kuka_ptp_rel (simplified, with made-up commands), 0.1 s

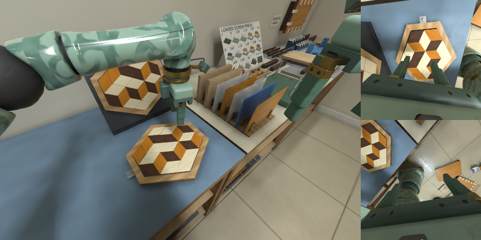R joints 151 60 -94 121 -103 136 -165, 379 -257 280, 0 0 -100, 0 -100 0, 110. L joints 119 5 -92 75 139 -114 32, 551 -19 138, 1 1 -100, -97 -25 -1, 55. Torso joints 182. Base. Camera 223 -6 419, 73 -5 -68, -7 -100 0

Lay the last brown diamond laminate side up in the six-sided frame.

L: PTP_REL {A1 1.28, A2 2.70, A3 -1.01, A4 5.00, A5 0.65, A6 1.64, A7 5.04}
